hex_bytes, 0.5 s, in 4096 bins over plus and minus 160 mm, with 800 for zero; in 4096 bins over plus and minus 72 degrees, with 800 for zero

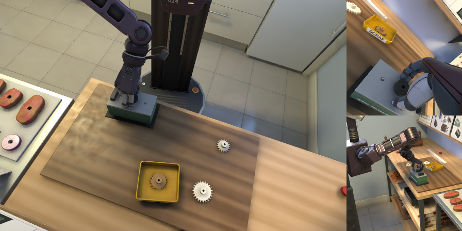R -73 566 365, 0 100 1, -32 1 -95, 38, tips 13 14 104, 20 64 105, 5 65 105, -8 33 54, -17 33 49. Base. Camera 665, 8 88 47, 100 -9 0

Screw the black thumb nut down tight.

7F77F08098017F6298A617FB8487FF8007B68007FF7C08007F47FF807800800800800800800
